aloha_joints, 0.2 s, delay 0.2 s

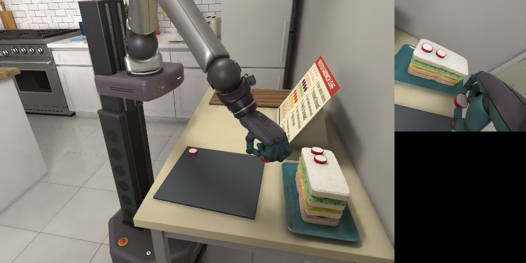R joints 43 46 17 93 25 10 -52, 588 -244 143, -1 0 -100, 99 -11 -1, 15, tips 17 25 107, 17 67 108, 6 43 73, -10 41 65, -22 39 58. Torso joints 768. Base. Camera 683 -800 522, -40 78 -47, 90 44 -4
[0.759, 0.809, 0.305, 1.622, 0.432, 0.178, -0.907, 0.16, 0.017, 0.025, 0.107, 0.017, 0.067, 0.108, 0.006, 0.043, 0.073, -0.010, 0.041, 0.065, -0.022, 0.039, 0.058, 0.768, 0.000, 0.000, 0.000]

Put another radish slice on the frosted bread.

[0.610, 0.994, 0.304, 1.219, 0.323, 0.459, -0.948, 0.15, 0.017, 0.026, 0.106, 0.017, 0.066, 0.107, 0.006, 0.043, 0.072, -0.010, 0.041, 0.064, -0.021, 0.039, 0.058, 0.768, 0.000, 0.000, 0.000]
